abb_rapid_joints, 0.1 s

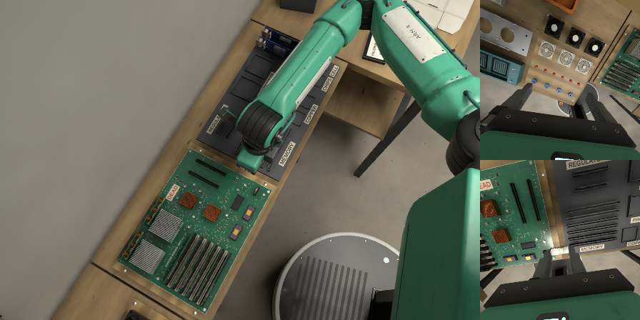R joints 74 56 -86 125 -103 88 -98, 454 -229 82, 0 0 -100, -22 -98 0, 35. L joints 91 65 -82 115 94 -98 51, 510 333 224, 0 0 -100, 0 -100 0, 110. Torso joints 639. Base. Camera 399 97 981, 10 -33 -94, -96 -27 0
T_ROB_R: MoveAbsJ [73.9,55.6,-85.9,125.4,-102.9,87.6,-97.6], vmax, fine, tool0;
T_ROB_R: g_MoveTo 34.9;
T_ROB_L: MoveAbsJ [90.7,64.7,-81.7,115.0,94.0,-97.9,50.6], vmax, fine, tool0;
T_ROB_L: g_MoveTo 110.0;
Set_torso [638.7];
Set_base [0.0,0.0,0.0];

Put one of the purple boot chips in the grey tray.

T_ROB_R: MoveAbsJ [73.0,63.6,-85.4,126.6,-102.5,86.1,-104.1], vmax, fine, tool0;
T_ROB_R: g_MoveTo 0.0;
